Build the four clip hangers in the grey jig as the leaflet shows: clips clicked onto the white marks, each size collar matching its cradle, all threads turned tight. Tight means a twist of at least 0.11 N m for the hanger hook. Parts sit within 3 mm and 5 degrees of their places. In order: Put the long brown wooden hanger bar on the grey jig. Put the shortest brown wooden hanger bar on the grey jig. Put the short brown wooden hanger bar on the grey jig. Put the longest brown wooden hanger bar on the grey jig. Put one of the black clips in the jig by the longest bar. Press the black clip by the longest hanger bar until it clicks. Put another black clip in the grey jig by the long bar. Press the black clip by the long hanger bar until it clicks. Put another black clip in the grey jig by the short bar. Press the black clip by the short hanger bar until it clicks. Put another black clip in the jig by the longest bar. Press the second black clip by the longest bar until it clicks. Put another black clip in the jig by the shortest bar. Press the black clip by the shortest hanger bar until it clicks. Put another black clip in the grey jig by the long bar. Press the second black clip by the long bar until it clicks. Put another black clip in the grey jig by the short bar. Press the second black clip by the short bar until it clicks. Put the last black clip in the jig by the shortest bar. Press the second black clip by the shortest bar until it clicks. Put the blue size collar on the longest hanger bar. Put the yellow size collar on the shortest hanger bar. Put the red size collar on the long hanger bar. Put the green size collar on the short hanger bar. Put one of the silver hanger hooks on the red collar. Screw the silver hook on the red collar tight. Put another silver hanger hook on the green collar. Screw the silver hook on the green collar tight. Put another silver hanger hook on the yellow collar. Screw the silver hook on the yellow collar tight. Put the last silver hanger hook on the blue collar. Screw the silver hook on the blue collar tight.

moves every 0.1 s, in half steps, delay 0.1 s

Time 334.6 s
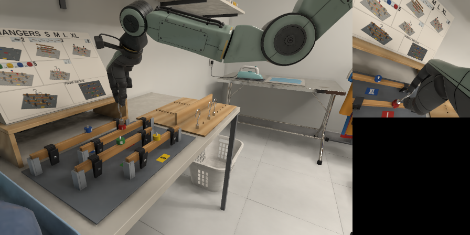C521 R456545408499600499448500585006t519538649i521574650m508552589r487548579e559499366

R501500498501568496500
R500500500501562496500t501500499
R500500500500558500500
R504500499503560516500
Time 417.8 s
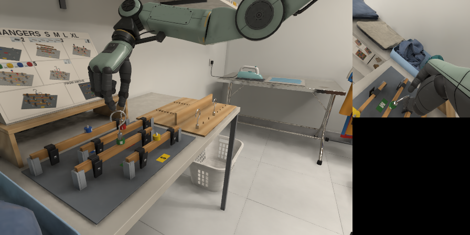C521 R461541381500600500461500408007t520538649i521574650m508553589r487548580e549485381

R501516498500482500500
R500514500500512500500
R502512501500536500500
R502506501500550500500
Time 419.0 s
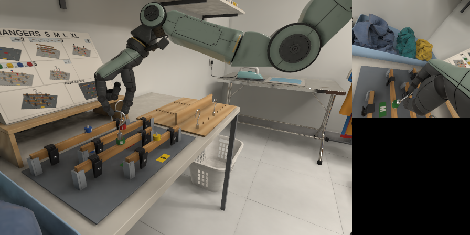C521 R462545381501600499405500468007t520538649i521575650m508553589r487548580e568504370

R501502498502566501500
R500502500503566499500
R500502500503566499500
R500502500503566499500
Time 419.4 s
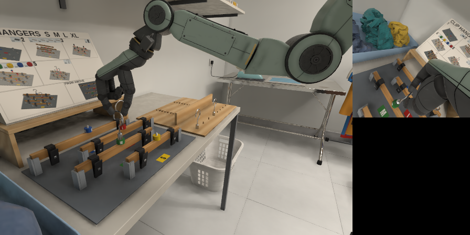C521 R462545381500600499402500518007t519538649i521575650m508553589r487548580e574508363

R500502500503566499500i500499501
R500502500503566499500
R500502500501568498500i500499500
R500502500501568498500
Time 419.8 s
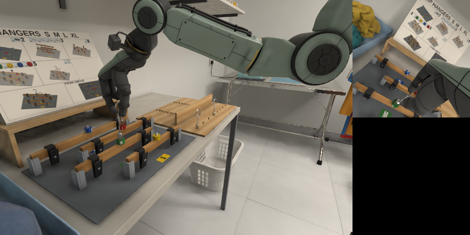C521 R462545381500600499423501564007t519538649i521574651m508553589r487548580e571507358

R500502500503572497500
R501500498503576497500
R499500497501576498500t500501499
R498500499501574498500
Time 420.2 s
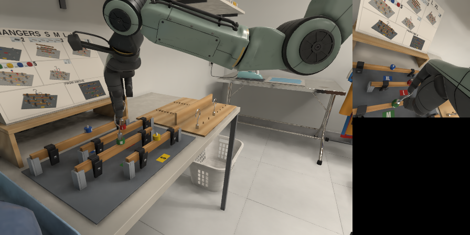C521 R462545381500600499468501595006t519538649i521574650m508553589r487548580e561501353

R500500500501570496500
R500498500501562496500t501500500
R500498500501556496500i500500499
R500498500501548498500
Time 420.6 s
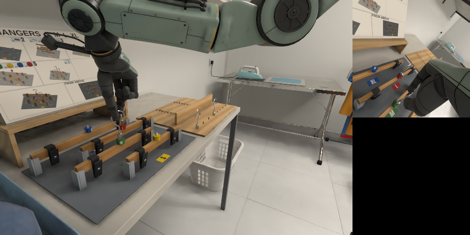C521 R462546381499600499520501598006t519538648i521574650m508553589r487548580e546488352

R500498500500540500500
R502498501499532497500
R502498501499518497500i500501500
hold
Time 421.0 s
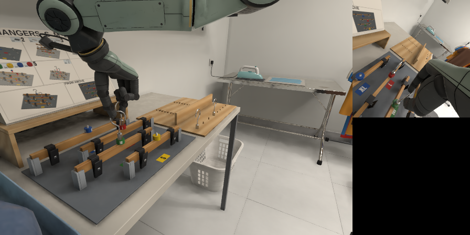C521 R462546381500600500550500587006t519538648i521574650m508553589r487548580e535473352

Ri500501501
Rt501501501
R500500500500496500500
R500498500499482502500i500499500
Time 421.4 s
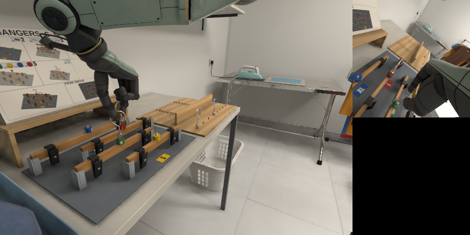C521 R462545381501600500552500586007t519538649i521575650m508553589r487548580e534471353

R500496500499470502500
R502494501502464501500
R501492498502458501500
R501492498500452500500t500499500
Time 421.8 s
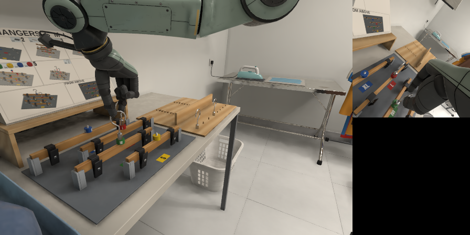C521 R462544381500600500534500594006t520539649i521574650m508553589r487548580e541482352

R500492500500446500500
R499490502499438502500
R502490501499432502500
R502490501501428503500
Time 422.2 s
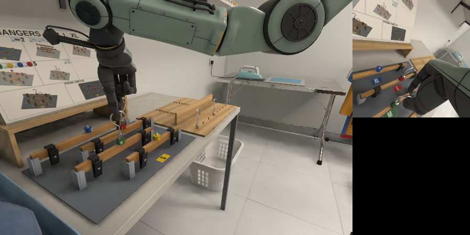C521 R461542381500600499493501600007t520538649i521574650m508553589r487548580e553495352

R500490500500426500500
R499494502500428500500
R499498502499428502500
R502500501499430502500
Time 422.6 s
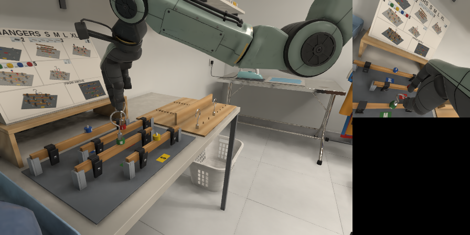C521 R462540381501600500441500581007t520538649i521574650m508553589r487548580e566504355

R500500500499432502500
R500502500497432501500
R498500499497432501500
R499502502497432501500
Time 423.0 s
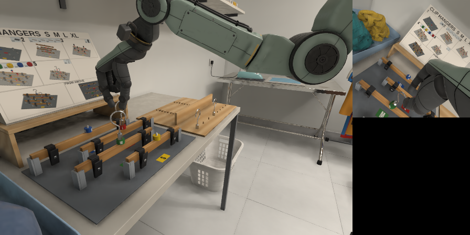C521 R462540381500600501408500540007t520538649i521574650m508553589r487548580e572508360

R499502502498434499500
R500500500498434499500
R500500500498432499500
R500500500496430499500
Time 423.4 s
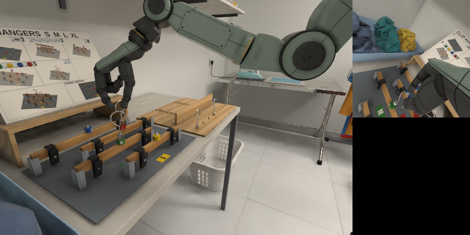C521 R462540381500600501401500489007t520538649i521574650m508553589r487548580e571506367

R498500499496428499500
R497500501498426499500
R499500502498426499500
R500498500498428499500
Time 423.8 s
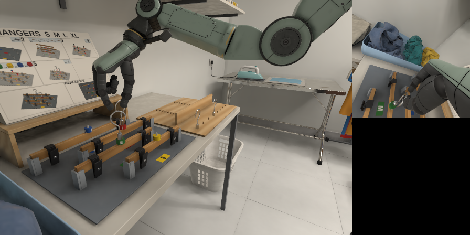C521 R461540381499600501417500445007t520538649i521574650m508553589r487548580e562499374

R501498498499432497500
R500502500499440497500
R500510500499450497500
R500518500498460499500
